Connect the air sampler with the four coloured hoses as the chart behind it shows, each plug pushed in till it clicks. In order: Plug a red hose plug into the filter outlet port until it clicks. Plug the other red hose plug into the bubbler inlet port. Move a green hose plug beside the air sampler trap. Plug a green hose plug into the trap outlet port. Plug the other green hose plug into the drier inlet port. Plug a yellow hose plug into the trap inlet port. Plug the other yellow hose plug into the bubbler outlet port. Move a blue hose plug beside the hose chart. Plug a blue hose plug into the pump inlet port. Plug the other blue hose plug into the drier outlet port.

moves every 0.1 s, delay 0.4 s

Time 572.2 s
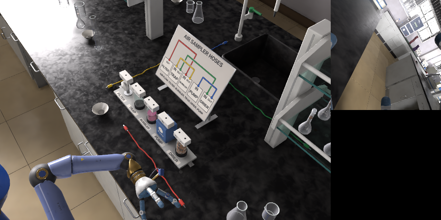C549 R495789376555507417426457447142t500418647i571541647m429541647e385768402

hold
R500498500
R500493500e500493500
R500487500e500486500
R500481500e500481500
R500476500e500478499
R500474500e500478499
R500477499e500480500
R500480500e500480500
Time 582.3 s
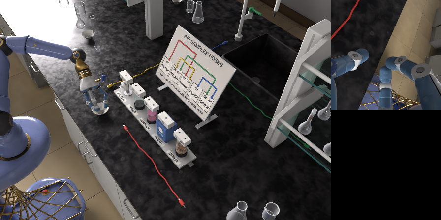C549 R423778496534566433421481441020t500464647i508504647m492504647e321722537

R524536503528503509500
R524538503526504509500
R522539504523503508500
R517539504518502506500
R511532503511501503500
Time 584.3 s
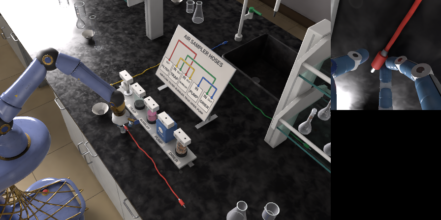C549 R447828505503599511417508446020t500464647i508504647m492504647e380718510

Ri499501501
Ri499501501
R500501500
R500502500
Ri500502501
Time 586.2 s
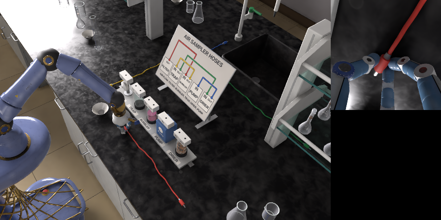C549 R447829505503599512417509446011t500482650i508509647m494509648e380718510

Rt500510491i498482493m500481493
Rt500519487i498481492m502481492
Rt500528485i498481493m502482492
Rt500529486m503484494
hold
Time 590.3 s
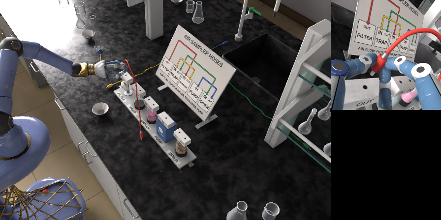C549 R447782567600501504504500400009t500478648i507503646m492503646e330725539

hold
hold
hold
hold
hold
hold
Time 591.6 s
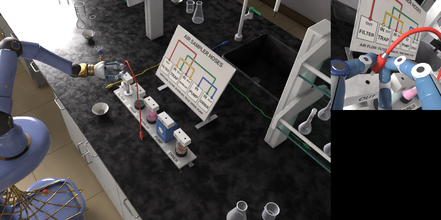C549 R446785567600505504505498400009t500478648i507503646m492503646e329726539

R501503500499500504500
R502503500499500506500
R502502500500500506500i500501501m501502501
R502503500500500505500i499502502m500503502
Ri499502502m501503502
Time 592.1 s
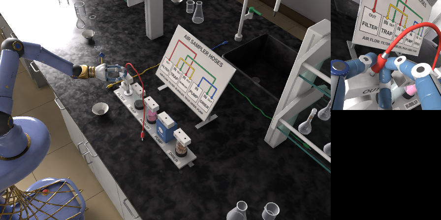C549 R447789566600509504505498400009t500478648i507503646m492503646e331727540

R500504498500500500500i500492500m502496500
R500504498500500497500i502482498m504489497
R500505498499500495500i499480495m506482493
R500505498499500494500
hold
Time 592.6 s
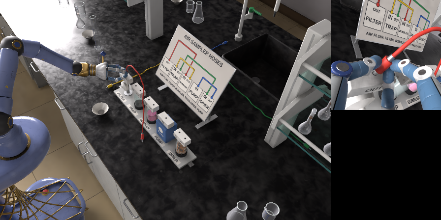C549 R447790567599517505505498400012t500485646i506512648m492510648e332723538

Ri503485495
Ri504483495m505485494
R501504499i503482495
Ri499481493m504485495
Rt500522487i496479492m503486495
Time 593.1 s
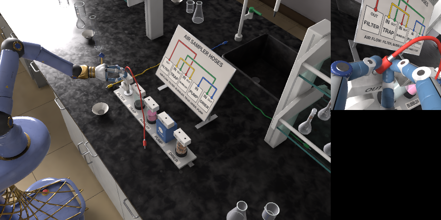C549 R446790567599509505505498400011t500485646i506512649m492509649e331727540

Rt500523487i493478491m502486496
hold
hold
hold
hold
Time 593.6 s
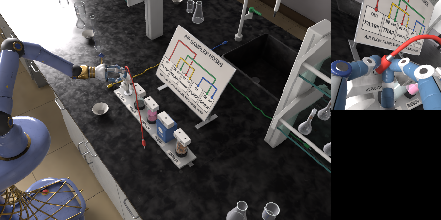C549 R446790567599509505505497400010t500484646i507510647m493509648e331727540

hold
R501503500500501498500
R500503501500501496500
R501503502500500496500
hold
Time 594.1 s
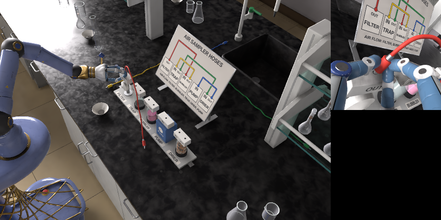C549 R446790567599509505505497400010t500484646i506510647m493508648e331727540

R502502501500500502500
R503502501500500505500
R503502501500500505500
R503502501499500505500
R503502501499500506500
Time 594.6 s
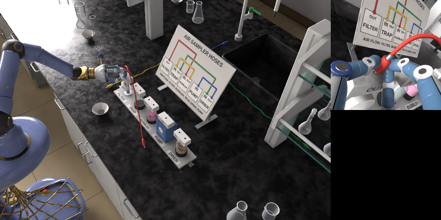C549 R446790567600504504504497400010t500484646i507510647m493509648e331730541

R503502500500500506500
R503502500500500506500
R503502500500500505500
R502503500500500503500
hold
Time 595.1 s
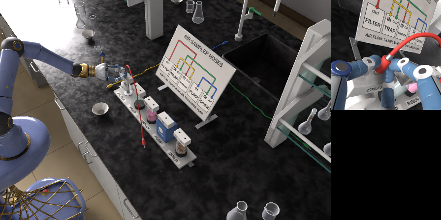C549 R446790567599513504505497400010t500484646i507509647m493509648e332725539

R501503500500500499500
R501503500500500496500
R500504500500500495500
R500504500500500495500
hold
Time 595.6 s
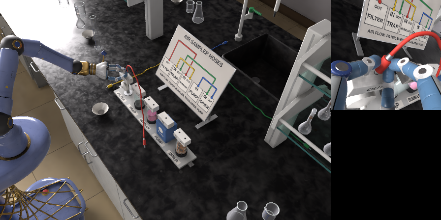C549 R447790568598520504505497400010t500484646i507509647m493509648e333722537

R501503501500500498500
Ri500490499
Ri500486498
Ri499481497
Ri496479494
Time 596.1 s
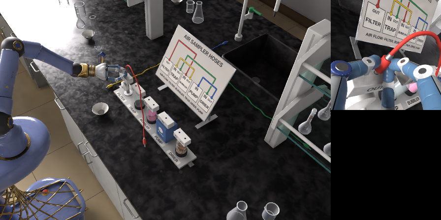C549 R446790567599514504505497400010t500484646i507509647m494509648e332725539

Ri493477492
Ri491477489
R501499499500500499500
R501495498500500498500
R501490498501500496500
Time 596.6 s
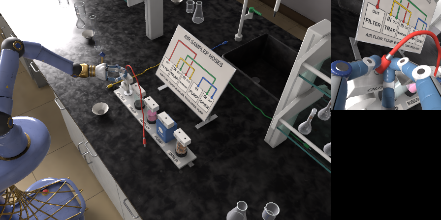C549 R446791568599512504504497400010t500484646i508509649m494509648e332726539

R502486498501500495500
R503486501500500495500e496503502
R504486505500500496500
R503491505500500497500
hold
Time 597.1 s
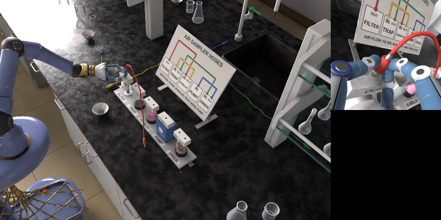C549 R447788567599510504504497400010t500483647i506509648m492508648e331725539

R501499500
hold
hold
hold
hold
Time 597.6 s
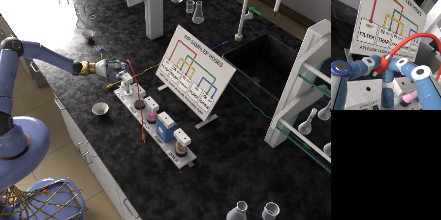C549 R448783568600504504504497400010t500483647i506509648m492508648e331726539

hold
hold
hold
hold
R495506499498500501500
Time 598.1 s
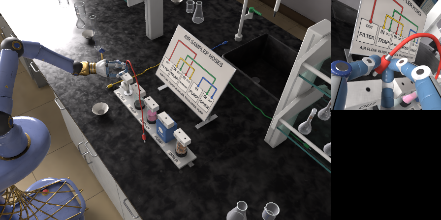C549 R448783568600504504504497400010t500483647i506509648m492508648e331726539

R491512499497500503500
R493513499497500503500
R498511498
R502508498499500501500
R503505499
R503504499500500502500
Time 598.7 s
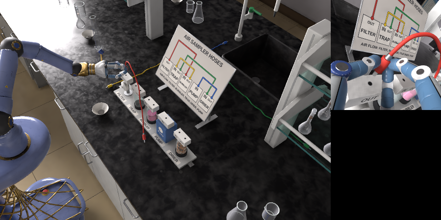C549 R447785568600505504504495400010t500483647i506509648m492508648e330726540

R502503499500500504500
R501502499499500506500
R501503500499500506500
R501503500500500505500
R501503499500500504500
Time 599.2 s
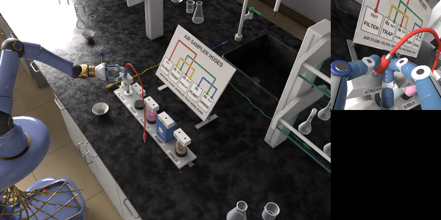C549 R446789568600508504505493400010t500483647i506509648m492508648e331728540

R501504499500500500500
R500505500500500496500
R499505500499500494500
R499505500499500495500
R499504500500500497500
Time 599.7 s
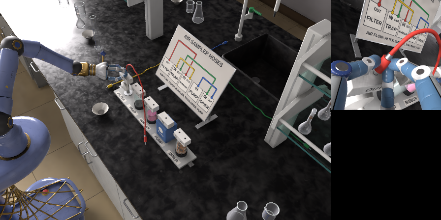C549 R447790568598517504505493400010t500483647i507509648m493508648e332723538

R500503500
hold
hold
hold
hold
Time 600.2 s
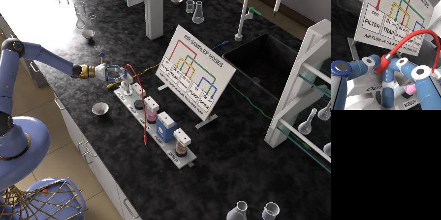C549 R446791567599509504505493400009t500483647i507509648m493508648e331728540

hold
hold
hold
hold
hold
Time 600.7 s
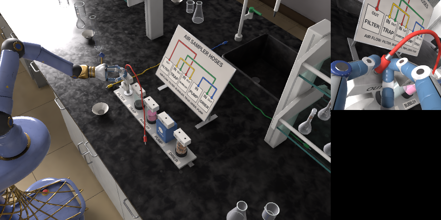C549 R446791567600509504505493400009t500483647i507509648m493508648e331728540

hold
hold
hold
hold
R500503500500500498500
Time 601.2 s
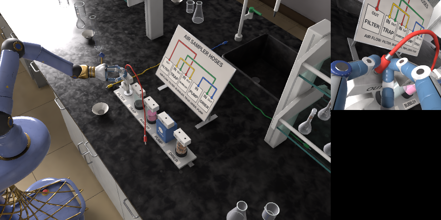C549 R446791567600509504505493400009t500483647i507509648m493508648e331728540

R500503500500500496500
R500502500500500496500
hold
R501502500500500502500
R502501500500500505500
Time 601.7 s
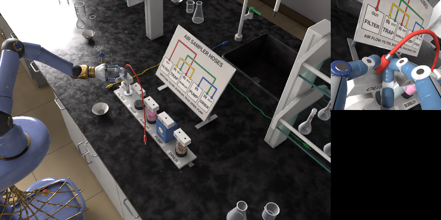C549 R446791567600508504504493400009t500483647i507509648m493508648e331729541

R502502500500500506500
R502502500500500505500
R502502500500500505500
R502502500500500506500
R502502500500500506500
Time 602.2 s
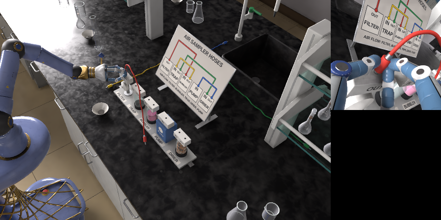C549 R446791567600508504505492400009t500483647i507509648m493508648e331728540

R502502500500500505500
R502502500499500504500
R502503499
R501503499500500498500
R501504500500500496500
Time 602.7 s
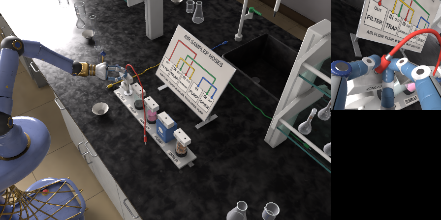C549 R446791568598517504505493400009t500483647i507509648m493508648e333723538

R500504500500500495500
R500504500500500495500
hold
R501503500
hold
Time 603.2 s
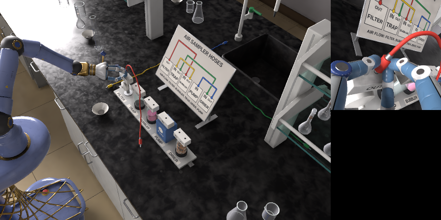C549 R446791568598517504505493400009t500483647i507509648m493508648e333723538

hold
hold
Rt500517491i500495498m500493498
Rt500485499i501491496m499492496
Rt500487497i501487495m499488495
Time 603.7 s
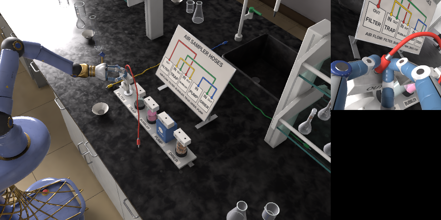C549 R446791568599513504505493400009t500483647i507509648m493508648e332726539

Rt500488496i500483493m497485495
Rt500490499i497485494m495486497
Rt500498502i495489496m492489500
Rt500502503i492493498m490492503
Ri490500500m490496505
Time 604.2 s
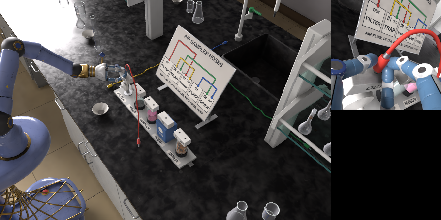C549 R447791567599513503504493400012t500474645i509504646m495505645e332726539

Rt500504501i489505500m491499505
Ri489509499m490502505
Ri493508498m490504505
Ri499502498m490503504
Ri501498498m490501502
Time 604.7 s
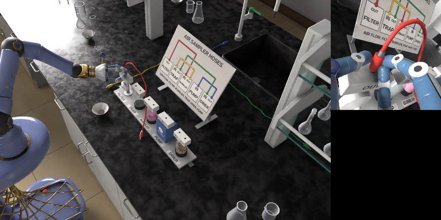C549 R447790566599513503504492400013t500470646i508499647m494500645e332726539

Ri501496498m491498500
Rm490495499
Ri500497499m490494499
Rm489492500
Rm489491502
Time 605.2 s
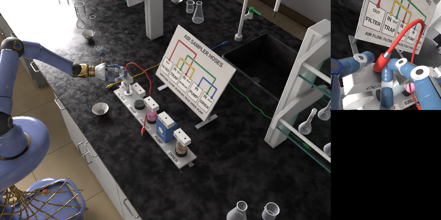C549 R446791567599513504505492400015t500472646i506508648m493507648e332726539

Rm489491503
R501499501499499499500m492489502
R502496501497499498500m493489502
R502494501496500498500m495491502
R502494501496500497500m499495502e496503502
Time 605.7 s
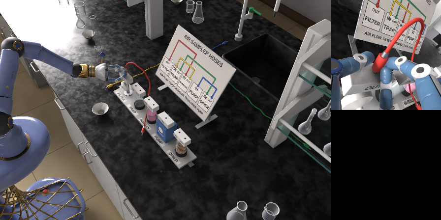C549 R446791567599513504504492400013t500472647i508505647m494504644e332726539

R502493502495499497500m505499500e495504502
R502493501495499497500m512503496
R501493500495499497500m516508494
R500493500495499497500m512511495
R500495503496500498500m505505496
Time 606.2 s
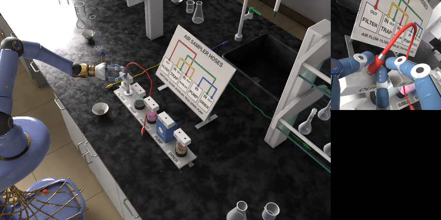C549 R447788566599510503505486401017t500472647i507504647m486500649e331726539

R500497505498500498500m498498499
R500498503499500499500t500499500m495494501
R500499501
hold
Rm500498500
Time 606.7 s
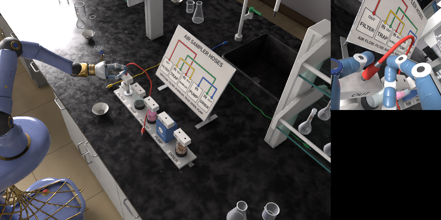C549 R447785567600506504505477403017t500472647i510504648m499511646e330726539

Rt500510500
Rt500515500
hold
hold
Rt500506499
Rt500508498
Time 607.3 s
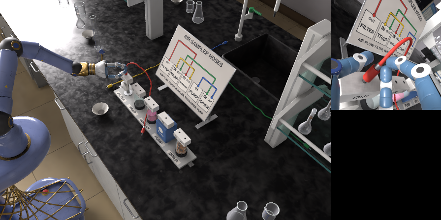C549 R447784568600505504505476403014t500473647i508504647m493504647e330727540

Rt500509498m501499499
Rt500510497
Rt500509496m501497498
Rt500508495m501495497
Rt500506494m502493497
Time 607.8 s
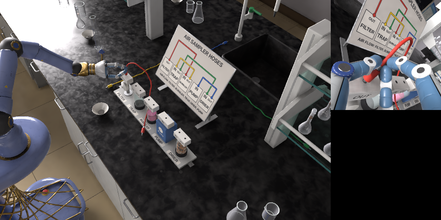C549 R447785568600505504505476403006t500485647i508506648m493505647e330727540

hold
hold
R499501500
R498503500
R498505500
